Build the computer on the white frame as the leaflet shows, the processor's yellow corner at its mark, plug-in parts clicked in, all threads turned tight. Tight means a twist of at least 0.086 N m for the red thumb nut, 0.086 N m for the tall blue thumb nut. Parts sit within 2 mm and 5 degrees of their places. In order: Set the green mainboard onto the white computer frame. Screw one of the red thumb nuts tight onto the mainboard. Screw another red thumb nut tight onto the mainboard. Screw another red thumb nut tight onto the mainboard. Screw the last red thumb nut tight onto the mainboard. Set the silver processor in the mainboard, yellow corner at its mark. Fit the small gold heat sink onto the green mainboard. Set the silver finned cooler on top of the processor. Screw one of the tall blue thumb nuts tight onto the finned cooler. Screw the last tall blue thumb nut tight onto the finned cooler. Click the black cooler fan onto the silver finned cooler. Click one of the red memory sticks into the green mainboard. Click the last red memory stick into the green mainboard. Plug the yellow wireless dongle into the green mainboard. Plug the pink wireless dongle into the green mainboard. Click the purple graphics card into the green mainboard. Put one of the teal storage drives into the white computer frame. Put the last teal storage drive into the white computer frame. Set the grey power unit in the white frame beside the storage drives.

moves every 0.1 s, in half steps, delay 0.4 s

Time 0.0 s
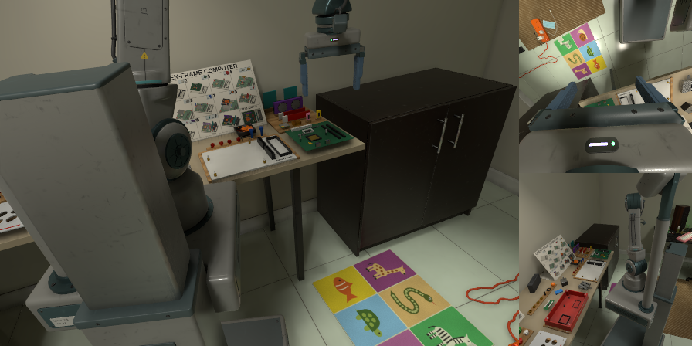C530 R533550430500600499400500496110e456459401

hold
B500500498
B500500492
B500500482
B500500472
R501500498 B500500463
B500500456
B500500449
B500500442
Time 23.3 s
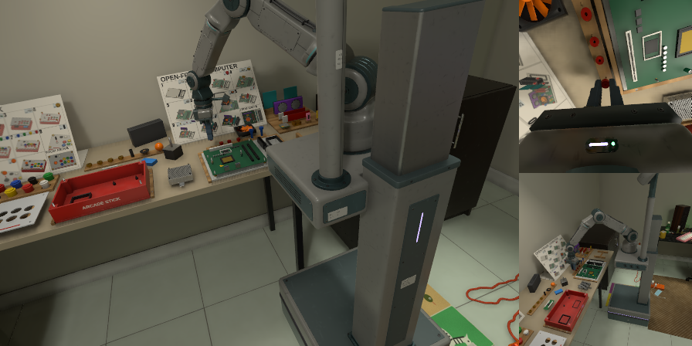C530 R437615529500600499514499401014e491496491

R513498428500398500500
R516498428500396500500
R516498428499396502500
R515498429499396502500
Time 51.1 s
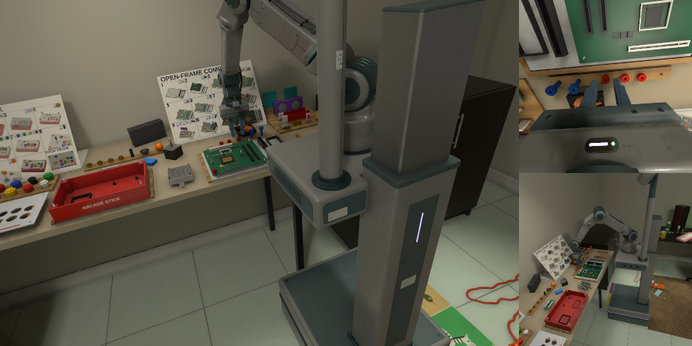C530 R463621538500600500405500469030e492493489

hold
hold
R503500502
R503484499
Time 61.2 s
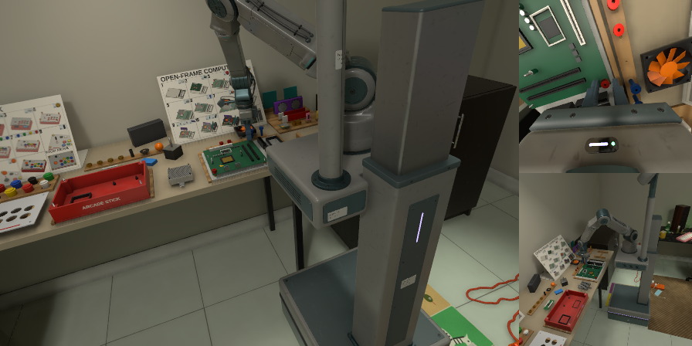C530 R475620529501600501484499599025e484494473

R502502501499388502500
R503502499498386499500
R502502501500386500500
R502502501500388500500
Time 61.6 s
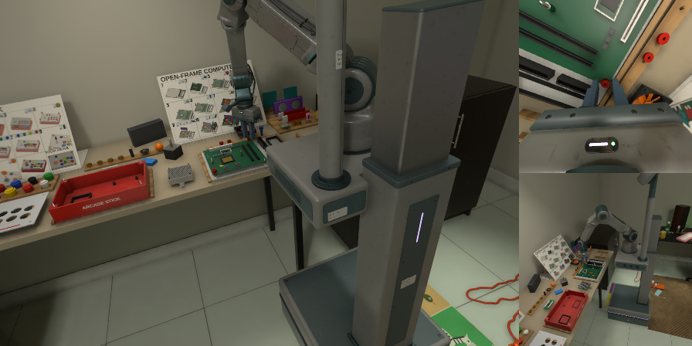C530 R475620529501600500417500556025e491489480

R502504501500388500500
R502504501500388500500
R502502501500386500500
R504502500498386499500
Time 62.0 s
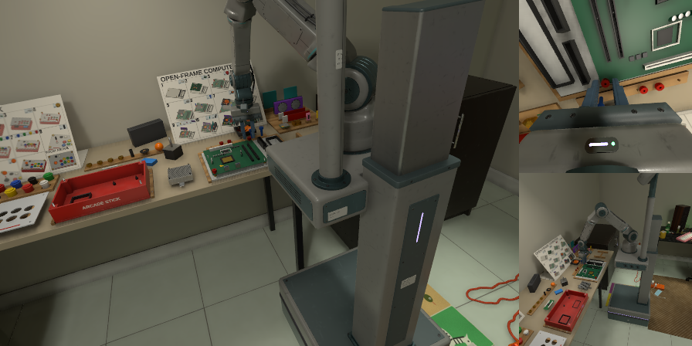C530 R475620529500600500402500479025e497486487

R503502499498388499500
R503502499500388500500e499508509
R502502501500388500500
R503502499500388500500
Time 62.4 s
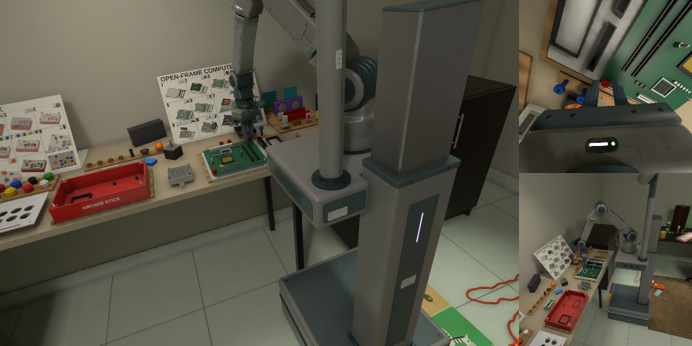C530 R475620529500600500449500414025e504485493

R503504499500388500500
R504502500499388502500
R504502500500386500500
R503502502500386500500
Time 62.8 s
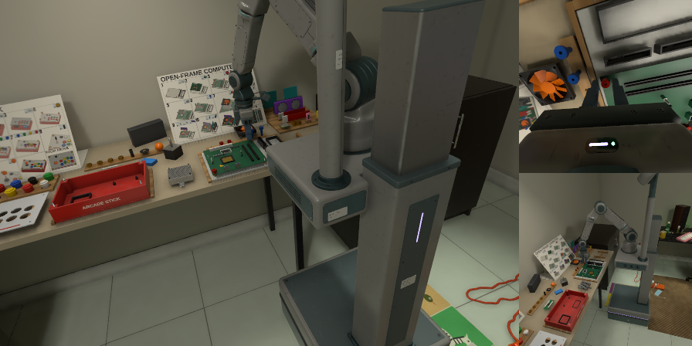C530 R475620529501600500527499404025e510485498

R503502499500388500500
R502502501500388500500e503516518
R504504500500388500500
R504504500500388500500
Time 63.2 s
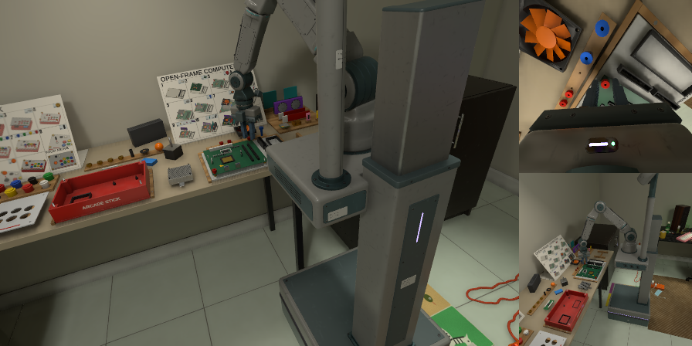C530 R475620529501600500589499454025e517486505

R503502502500388500500
R503502502500386500500
R502502501500410500500
R503502502498454499500
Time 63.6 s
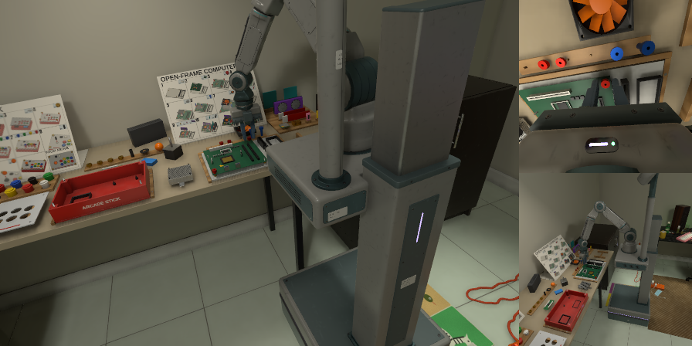C530 R475621528501600500595499532025e523487510

hold
hold
R502502501
R502502501499502502485
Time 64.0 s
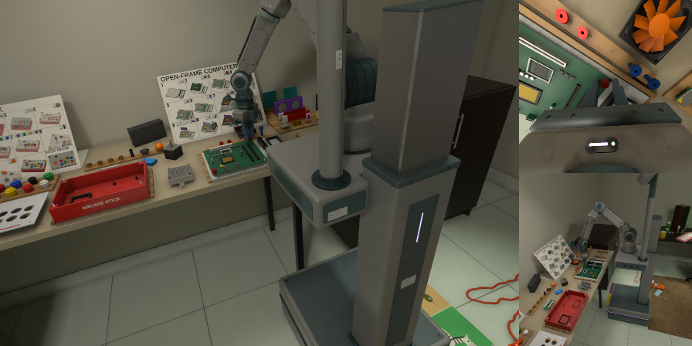C530 R475621529501600500552499586025e530491516

hold
hold
hold
hold
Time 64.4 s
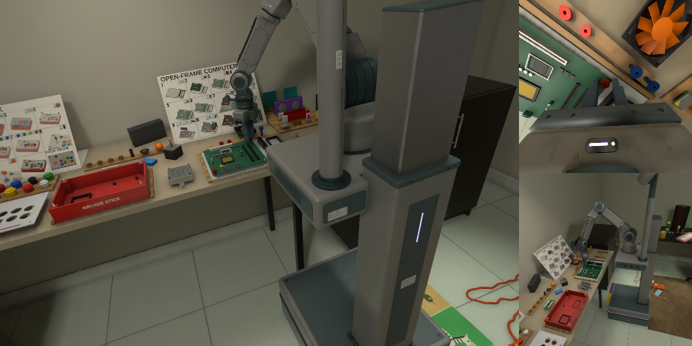C530 R475621529501600500550500586019e531491517

hold
R503502502500524500500e459498482
R503502502500566500500
R502502501500600500500
R502502501500612500500
R502502501500614500500
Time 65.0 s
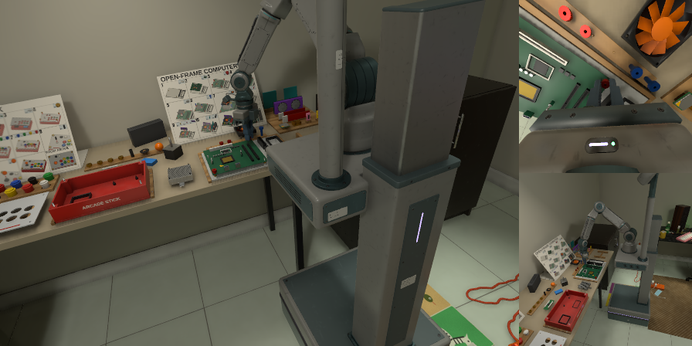C530 R475621529500600499552500585014e531491517

R503502502501614498500
R503502502501614498500
R503502502500612500500
R503502502500612500500
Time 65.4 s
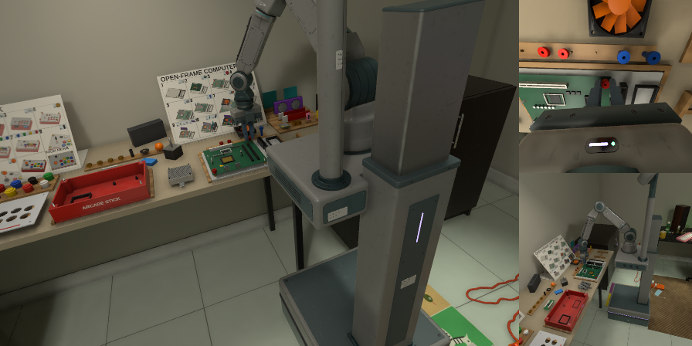C530 R475621529500600499595500532014e525488512

R503502502498614499500
R503502502498614499500
R503502502500612500500e438504455
R503502502500612500500
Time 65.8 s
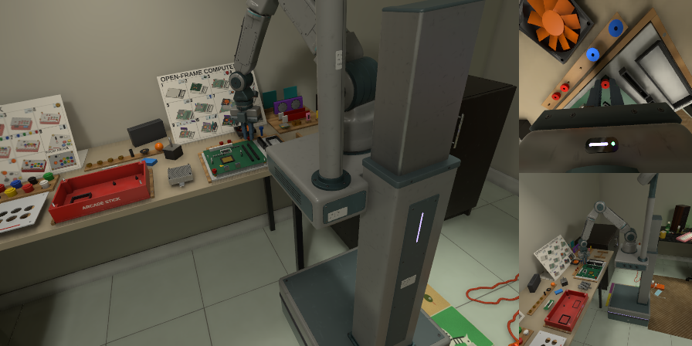C530 R475621529500600500588500453014e518486506

R503502502500614500500
R503502502500614500500
R503502502500612500500
R505502503500612500500
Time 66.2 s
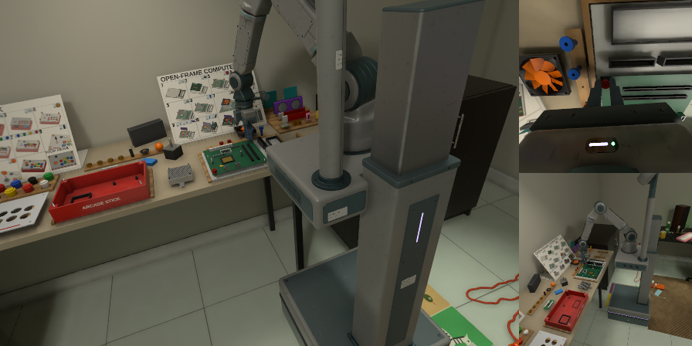C530 R475621529500600500527499404014e512485501

R505502503500612500500
R505502503500612500500
R505502503500614500500
R505502503500614500500e441520448
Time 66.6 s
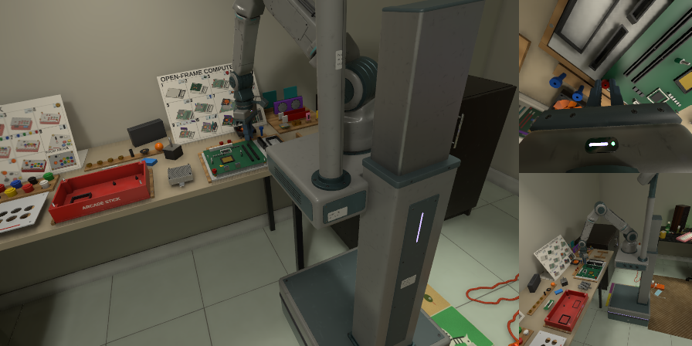C530 R475621529500600500448500415014e506485495

R505502503500612500500
R505502503500612500500
R505502503500612500500
R505502503500614500500
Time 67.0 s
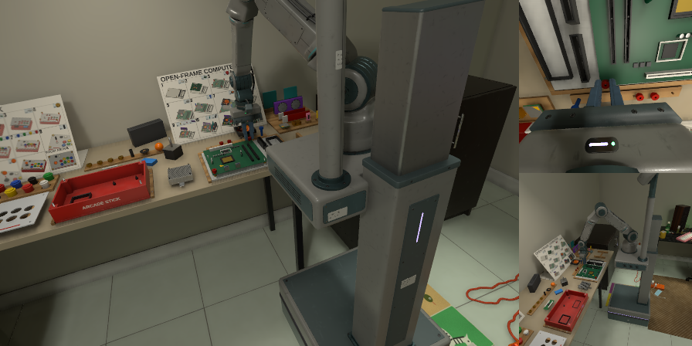C530 R475621529500600500402500480014e499486489

R505502503500614500500
R505502503500612500500e443534440
R505502503501612498500
R503502502501614498500
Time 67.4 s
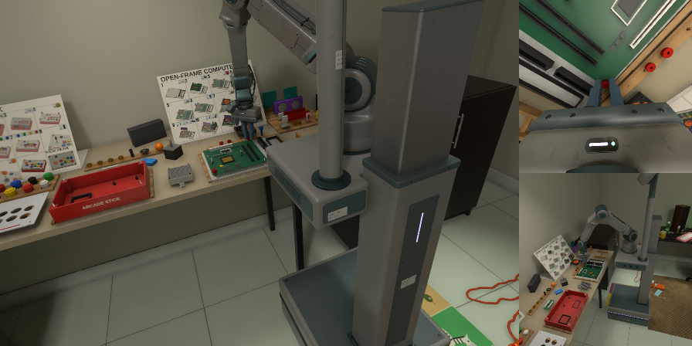C530 R475621529500600500418500557014e492489483

R503502502500614500500
R503502502500612500500
R503502502500612500500
R503502502501614498500
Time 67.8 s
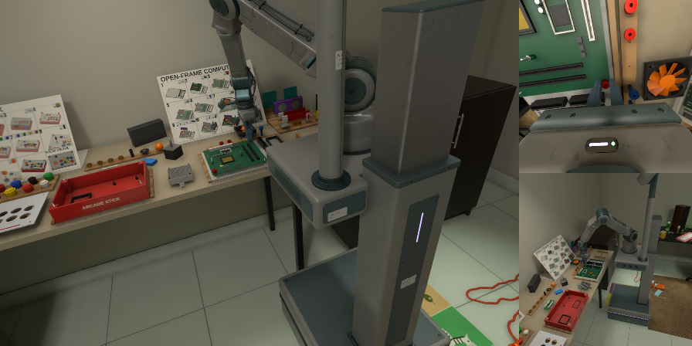C530 R475621529501600500485500599014e485493475

R503502502501614498500e458544446
R503500502500612500500
R503500502500612500500
R503500502500588500500e470538456
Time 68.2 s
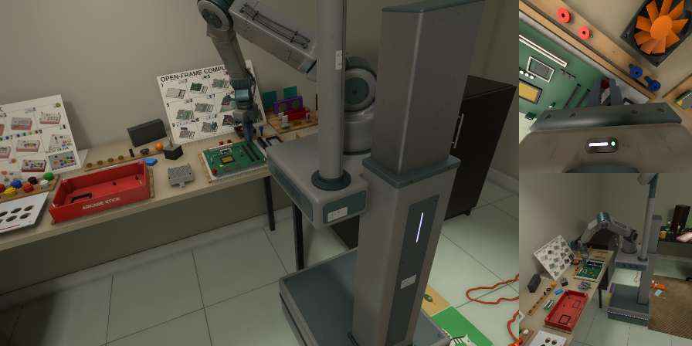C530 R475621529500600500561500579014e479498469

R503500502501546498500
hold
hold
hold
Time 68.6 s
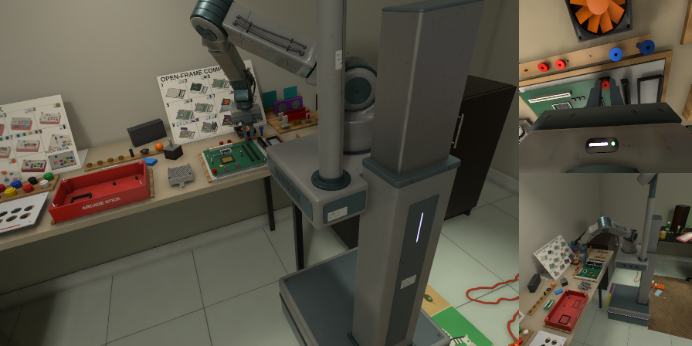C530 R475621529500600500599500511014e474504464

R503500502500500500511
hold
hold
R503504499500498500500
R503504499500474500500
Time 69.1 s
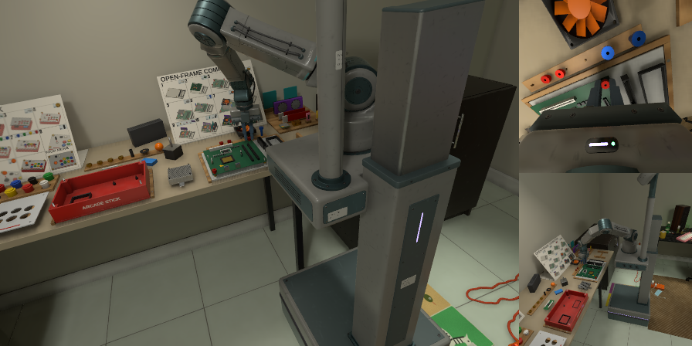C530 R475621529501600500600499499014e472506462

R504502500500434500500
R504502500500404500500
R503500502500392500500
R503502502500390500500e510486503
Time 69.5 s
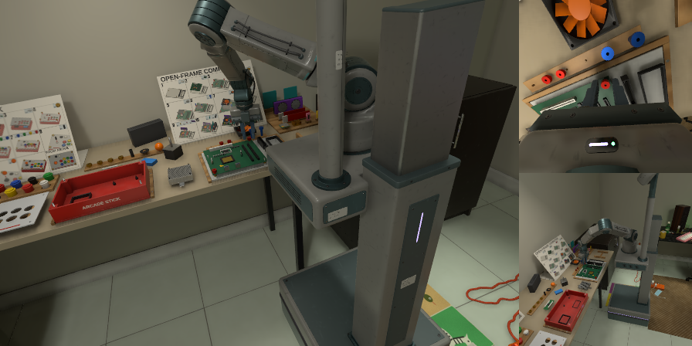C530 R475620529501600500600499499025e472506462

R503502502500390500500
R504502500498390499500
R504500500498390499500
R503500502500392500500e509488508
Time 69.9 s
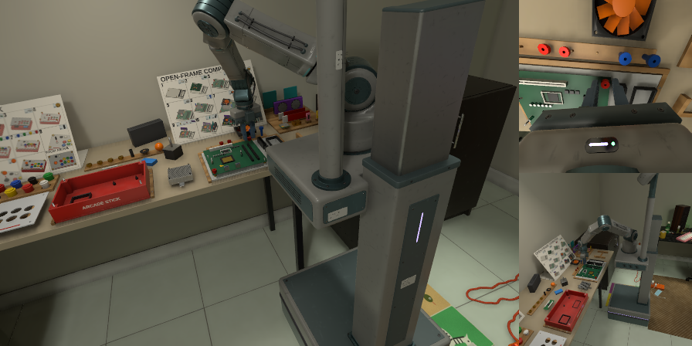C530 R475620529501600501583499555025e476501466

R503502502499392502500
R503504502500390500500
R503502502500390500500
R502502501500392500500
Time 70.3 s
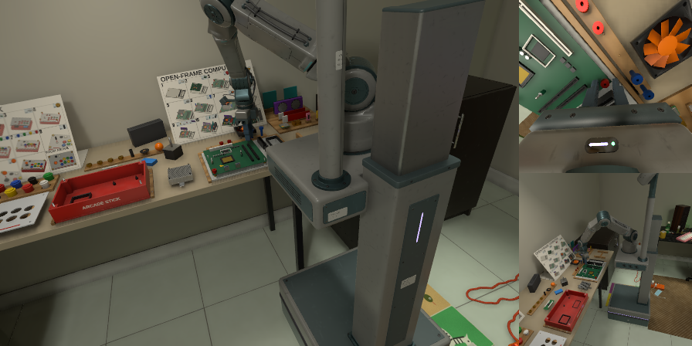C530 R475620529501600500520499598025e482496471

R502502501500392500500
R503502502498390499500e506500509
R503502502498390499500
R502502501500392500500
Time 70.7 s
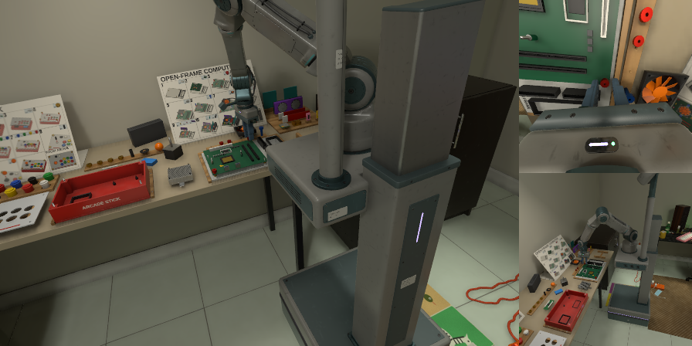C530 R475620529501600501445500583025e488491478

R502502501500392500500
R503502499500392500500
R502504501498392499500
R502504501498392499500
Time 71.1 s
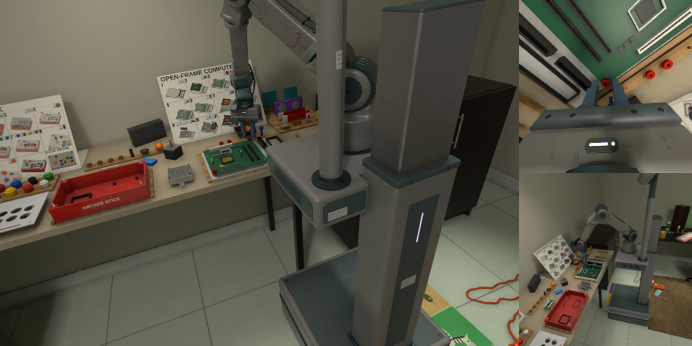C530 R475620529501600500402501520025e494488484

R502502501500390500500
R503502499499390502500e501504510
R503502499499392502500
R502504501500392500500
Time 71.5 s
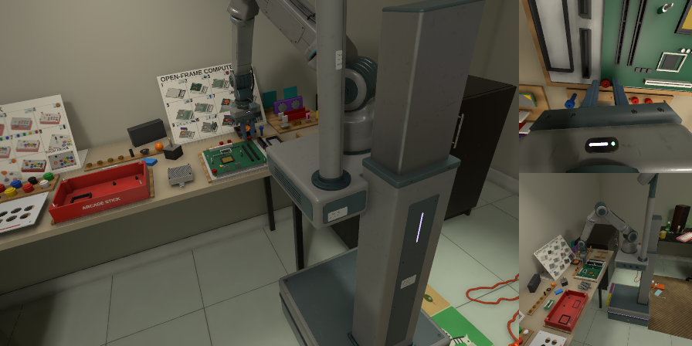C530 R475620529501600500417501445025e501486490

R503504502500392500500
R504502500500392500500
R503502499500392500500
R503502499500390500500
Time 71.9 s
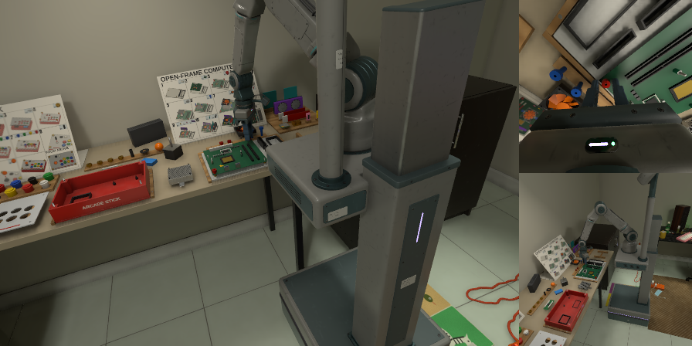C530 R475620529500600499480500402025e507485496

R503504499500390500500
R504504500500392500500
R504502500500392500500
R503502502500416500500
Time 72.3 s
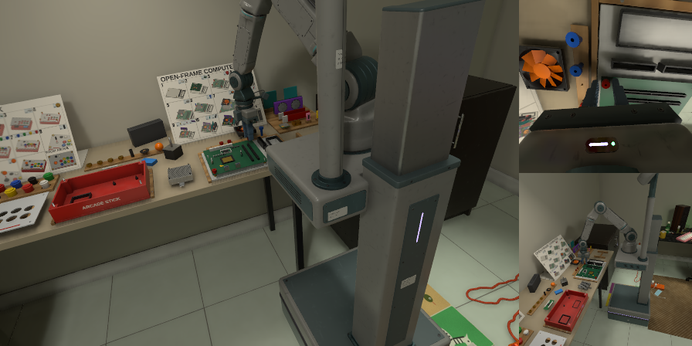C530 R475621529501600500555499417025e513485501

R502502501500458500500
R500502500500488500500
hold
hold
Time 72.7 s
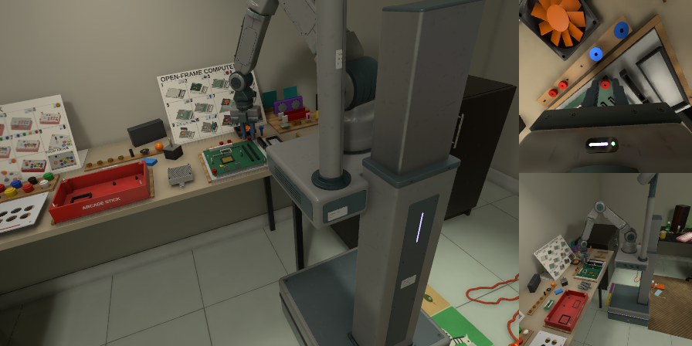C530 R475621529501600500598499480025e519486507

R503502502499502502485
R503502499
hold
hold
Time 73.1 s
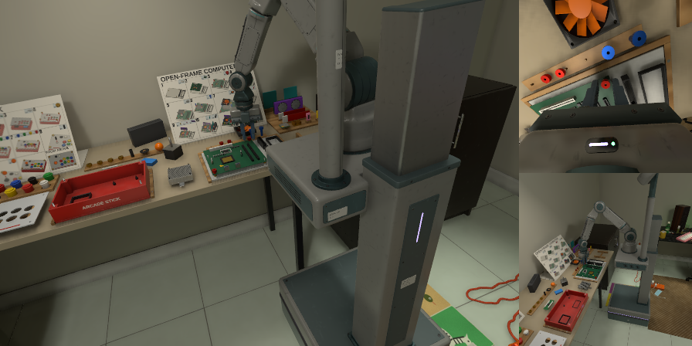C530 R475621529501600500600499500025e521487509

hold
R503502499498500499496
R503502499498524499505
R503502499500564500500
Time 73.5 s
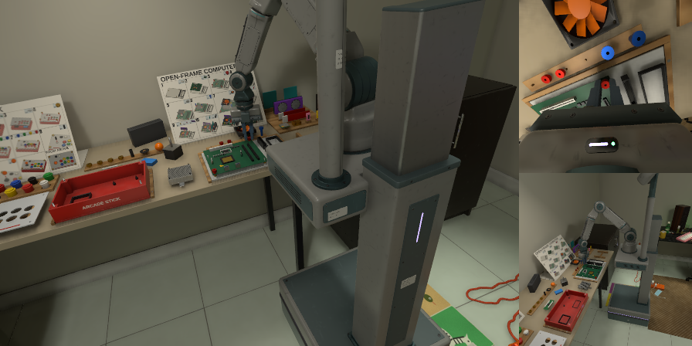C530 R475621529500600500600500499014e521487509

R502502501500596500500e441500462
R502502501500608500500
R502502501498610499500
R502502501498610499500
R502502501500610500500
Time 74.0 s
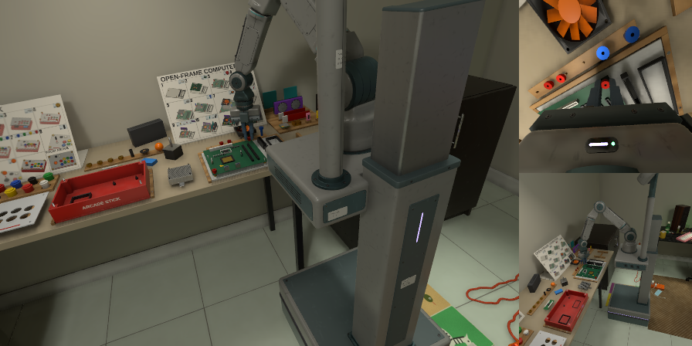C530 R475621529500600500598500479014e519487507

R502502501500608500500
R502502501500608500500
R502502501500608500500e441510455
R503502502500608500500
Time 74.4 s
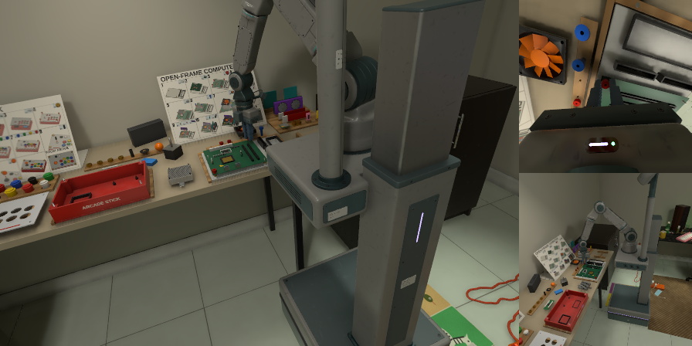C530 R475621529501600499555499416014e513485502

R503502502500608500500
R503502502500610500500
R503502502500610500500
R503502502500608500500
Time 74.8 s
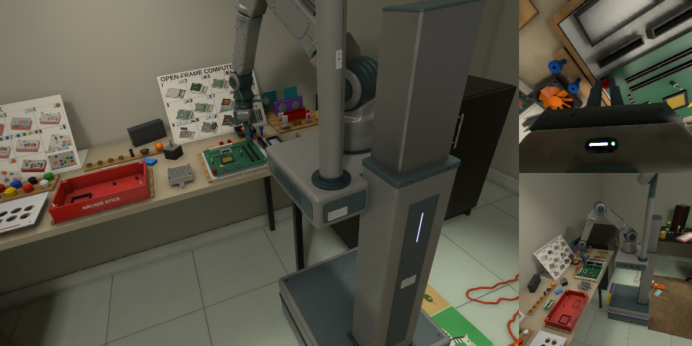C530 R475621529501600499479500402014e507485496

R503502502500608500500e442520449
R503502502500608500500
R503502502500608500500
R503502502500610500500
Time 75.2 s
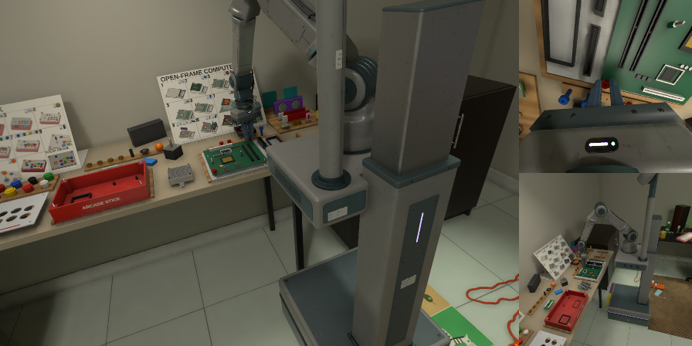C530 R475621529501600499416500446014e501486491

R503502502500610500500
R503502502500608500500
R504502500501608498500e445532441
R504502500501610498500
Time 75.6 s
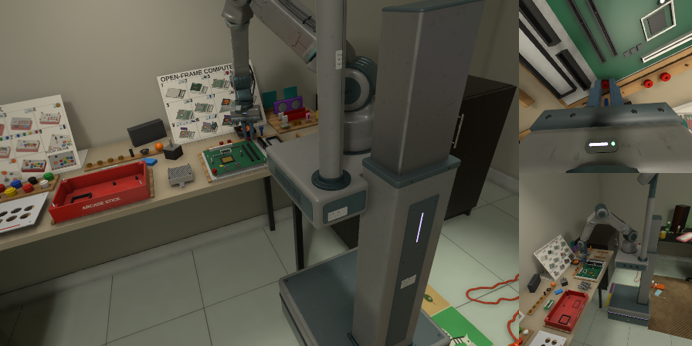C530 R475621529500600499402501520014e494488484

R504502500502610501500
R504502500502610501500
R504502500500610500500e450540444
R503502499500610500500
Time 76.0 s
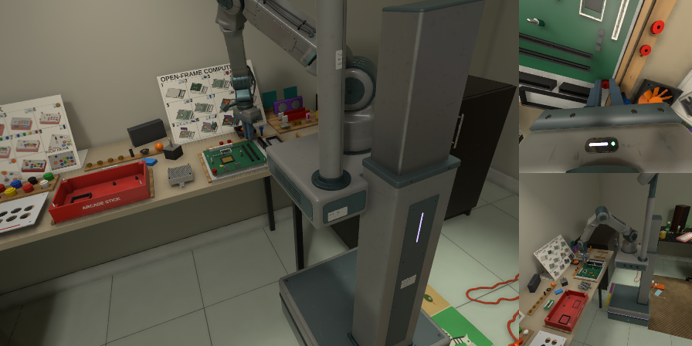C530 R475621529501600500445501583014e487491478

R502502501500610500500
R504502500500610500500
R503502499500610500500e462544451
R502502501500612500500
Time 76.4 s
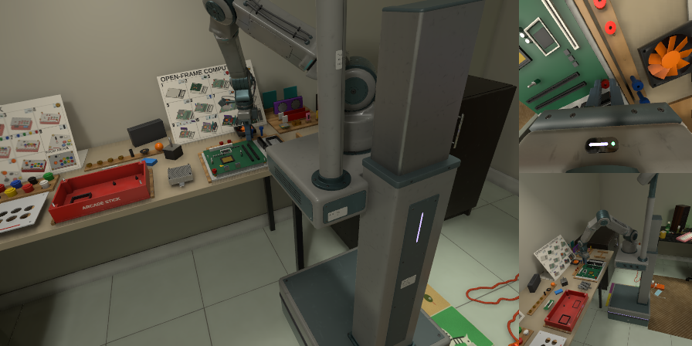C530 R475621529501600500520500598015e481496471

R502502501500612500500
R502504501500588500500
R503504499500544500500
R503504499500512500500
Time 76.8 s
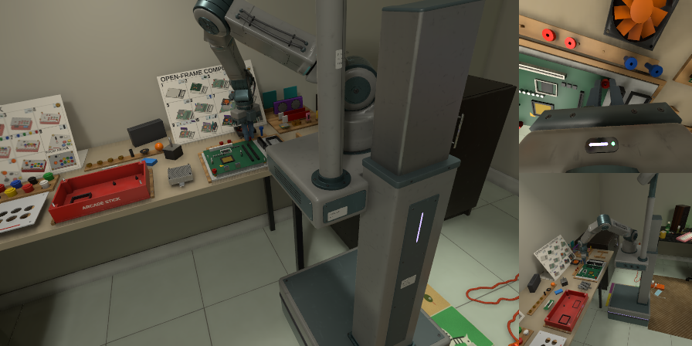C530 R475621529501600500583499556015e475502465

hold
hold
R503504499500500500511
hold
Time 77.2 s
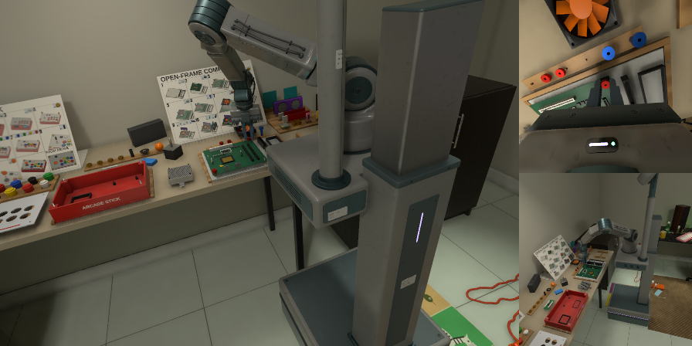C530 R475621529501600500600499500014e472506462

hold
R503502502
R503500502500492500500
R503496502500476500500e493508481
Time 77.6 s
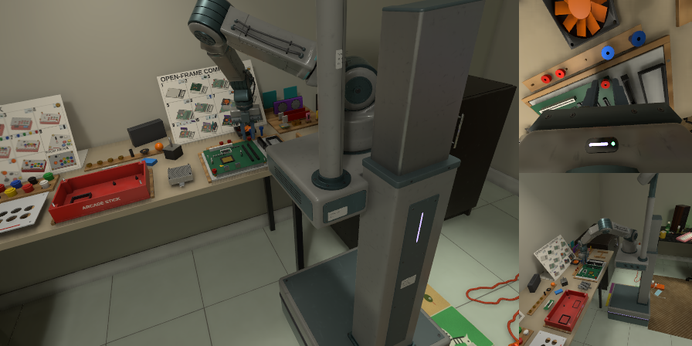C530 R475621529501600501600499499025e472506462

R503490502500452500500
R503484502498430499500
R504480500498412499500
R503480502500402500500e514476492
